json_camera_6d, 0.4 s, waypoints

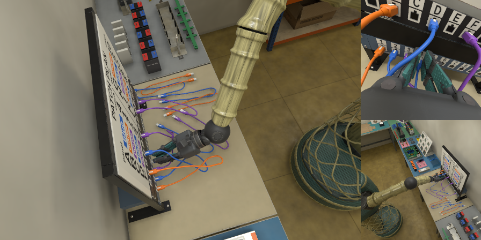R -75 135 857, -86 42 29, -26 -84 47, 12. Base. Camera 1757, -12 -46 -88
{"arm": {"position": [-0.075, 0.135, 0.857], "rotation": [-0.444, -0.333, -0.832, -0.258, -0.842, 0.474], "gripper": 0.012}, "base": [0.000, 0.000, 0.000]}

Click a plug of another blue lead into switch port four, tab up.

{"arm": {"position": [-0.081, 0.137, 0.857], "rotation": [-0.440, -0.334, -0.833, -0.258, -0.842, 0.474], "gripper": 0.000}, "base": [0.000, 0.000, 0.000]}
